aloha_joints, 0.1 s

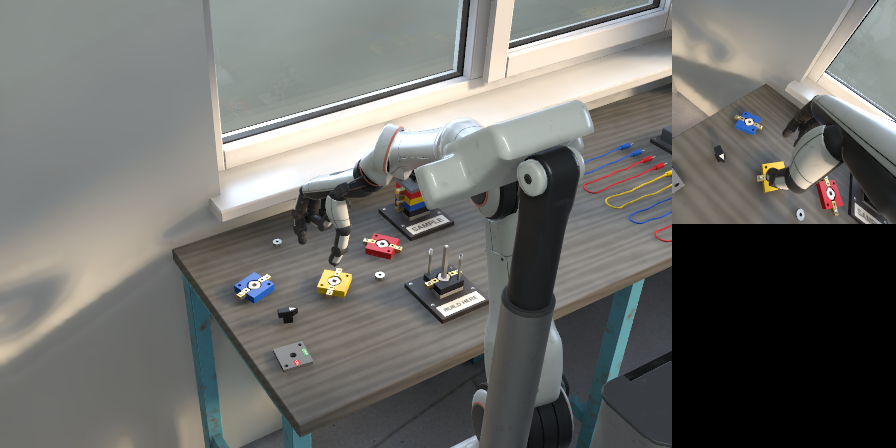R joints 12 13 108 32 41 -62, 657 -1 106, -4 18 -98, 97 23 0, 45, tips 22 20 176, 21 112 178, 9 62 105, -14 57 94, -31 56 84. Torso joints 348. Base. Camera -514 642 1128, 70 -41 -59, -50 -86 0
[0.201, 0.228, 1.877, 0.558, 0.711, -1.086, 0.33, 0.022, 0.020, 0.176, 0.021, 0.112, 0.178, 0.009, 0.062, 0.105, -0.014, 0.057, 0.094, -0.031, 0.056, 0.084, 0.348, 0.000, 0.000, 0.000]

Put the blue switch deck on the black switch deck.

[0.124, 0.305, 1.817, 0.590, 0.666, -1.072, 0.33, 0.022, 0.020, 0.176, 0.021, 0.112, 0.178, 0.009, 0.062, 0.105, -0.014, 0.057, 0.094, -0.030, 0.056, 0.084, 0.348, 0.000, 0.000, 0.000]
